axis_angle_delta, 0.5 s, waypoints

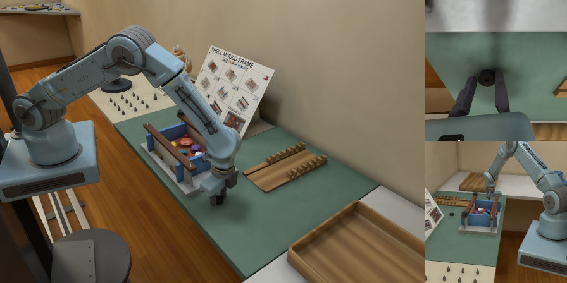R 530 -336 20, 0 1 -100, 89 45 0, 35. Base. Camera 265 -961 657, 29 78 -55, 94 -35 0

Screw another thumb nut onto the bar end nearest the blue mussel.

position: 0.0 0.0 0.0; gripper: 0.0
base: 0.0 0.0 0.0
